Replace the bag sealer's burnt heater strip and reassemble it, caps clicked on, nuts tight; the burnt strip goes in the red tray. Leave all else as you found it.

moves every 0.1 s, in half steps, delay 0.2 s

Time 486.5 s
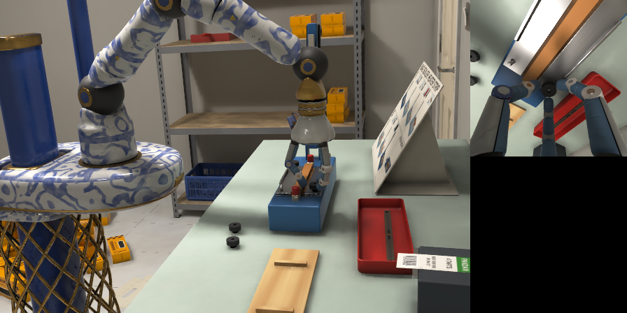C516 R537603536500600499599500510031t500476646i520512647m480512647e468502556

R499500498500382500500
R500500500501380502500
R500502500501382502500
R500504500500382500500t500502501i497498500m503498500
R500506500500382500500t500504501i495497500m505497500
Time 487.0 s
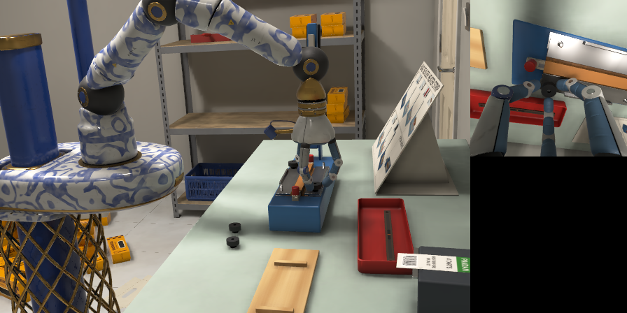C516 R537603536499600500533500594031t500476646i520512647m480512647e465505547

R500506500500390500500t500505500
R500504500502434499500t500506500i495497500m501500500
R500500500500476500500t500506499i499499499
R500500500500496500500t500503498i495496497m506497497
Rt500507496i489493494m514493494
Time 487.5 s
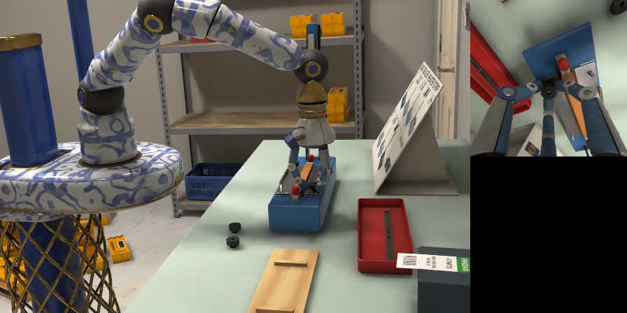C516 R537604536500600500459500591023t500482648i517510648m482510647e463508542

R498500501500510500500t500512493i483489490m519490490
R498500501500550500500t500513494i482490490
R500500500500594500500t500509496i487494494m513493494e505488518
R500498500500614500500m513492493
R500498500500618500500t500510495i484493492m514491492
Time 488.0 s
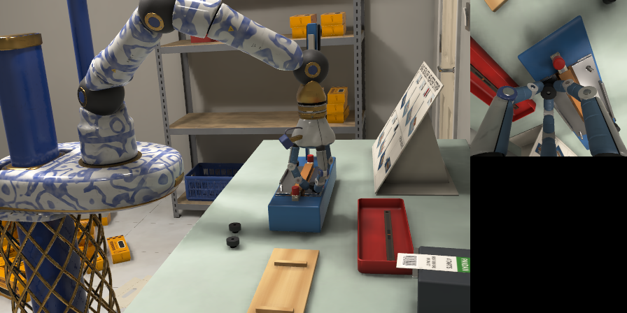C516 R537605536500600500495500600020t500482646i516509646m484509646e464507544

R500500500500618500500t500512495i483492491m516490491
R500500500500618500500t500512494i482492490m517489490
R500498500500618500500
R500498500500618500500
R500498500500618500500
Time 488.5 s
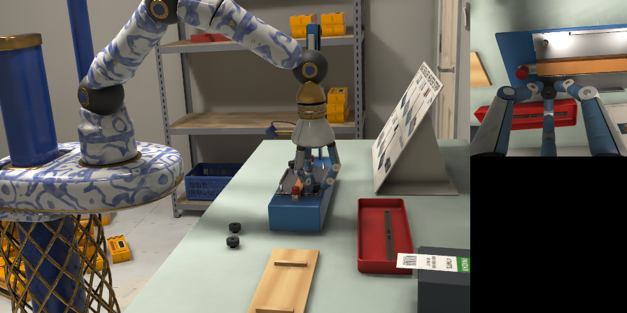C516 R537605536500600500582500558020t500482646i516509646m484509646e466504551

R500498500500618500500e511494524
R499498498500618500500
R499498498500618500500
R499498498500618500500
R499498498500618500500
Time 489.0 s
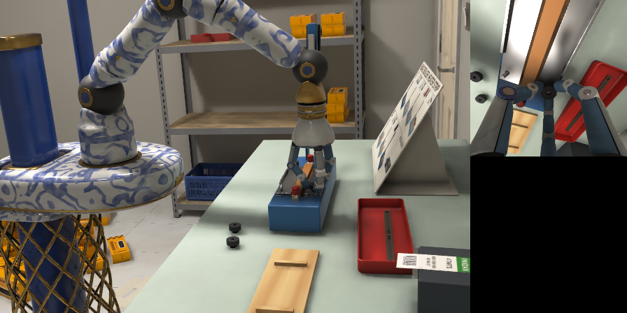C516 R537605537500600500582500442020t500482646i516509646m484509646e470501560

R499498498500618500500
R499498498500618500500i481493491m516489491
R499498498500618500500
R497498499500618500500
R497498499500618500500
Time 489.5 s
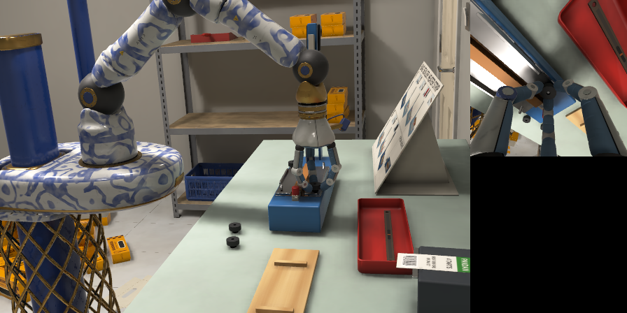C516 R537605536500600500484500401020t500482646i516509646m484508646e474501568

R498498501500618500500
R498498501500618500500e511504524
R498498501501610502500t500510496i487495494m513493494
R498498501500568500500t500503499i495498498m505498498
R498496501498518501500t500499500i501500500m499500500
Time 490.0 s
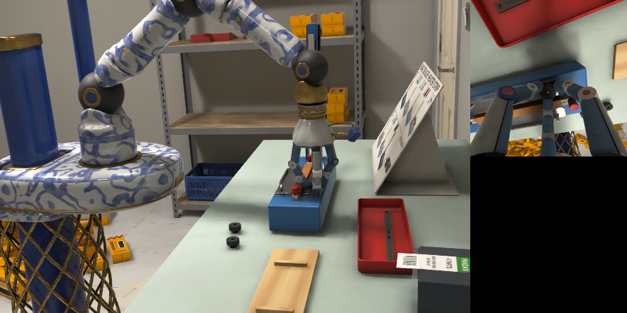C516 R537605536500600500405500470020t500482646i515509647m483508647e477502575

R498494501500456500500t500499500i501501500m499500500
R500494500500406500500t500499499i501501499m498501499
R498494501500384500500t500498499i501501499
R500496500500382500500t500497500i502501500m497502500
R500498500500382500500t500498500i502501500
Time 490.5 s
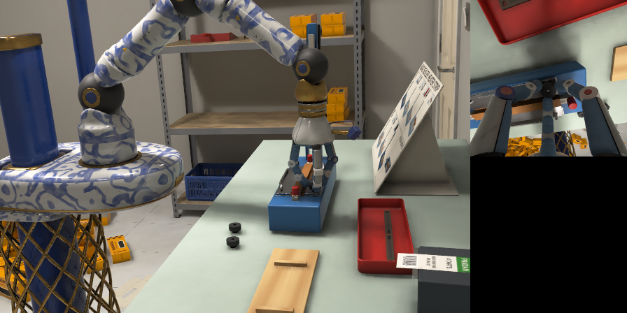C516 R537604536500600500421500438025t500479646i517510647m481509647e476502574

R500498500500382500500
R499498498500382500500i502501500
R499498498500380500500m500501500
R500500500500382500500t500499500
R500500500501382502500
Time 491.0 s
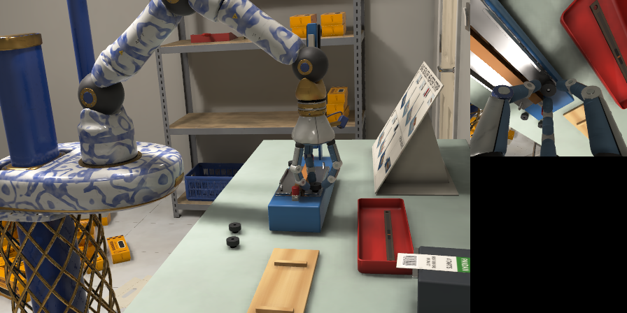C516 R537603536500600499522499402030t500477646i520512647m479510647e473500567

R500500500501382502500m500501500e486506464
R500500500502382499500
R500500500502382499500
R500500500500382500500
R500500500500382500500
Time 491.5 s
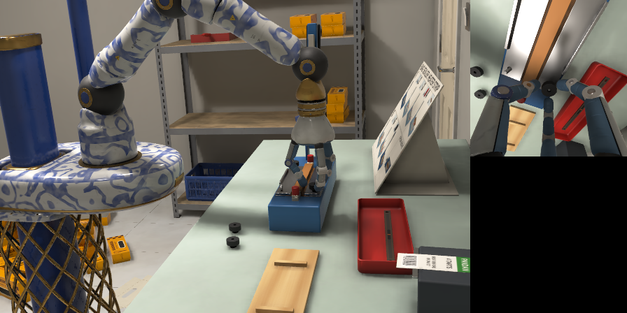C516 R537603536500600500599500488032t500476646i520512647m479512647e468501557

R498500501500382500500
R500500500500382500500
R500500500500382500500
R500500500500382500500
R500500500500382500500
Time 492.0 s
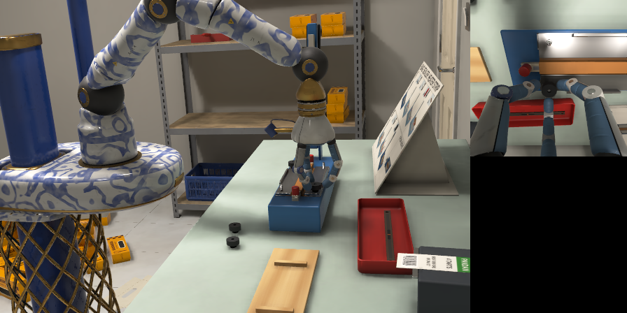C516 R537603536500600500553500585032t500476646i520512647m479512647e465504549

R500502500500382500500e488518467
R500504500500382500500t500502501i498498500m503498500
R500506500500384500500t500504501i496497500m505497500
R498506501499392498500t500505500i496497500
R500504500499432498500t500506500i495498500m505497500
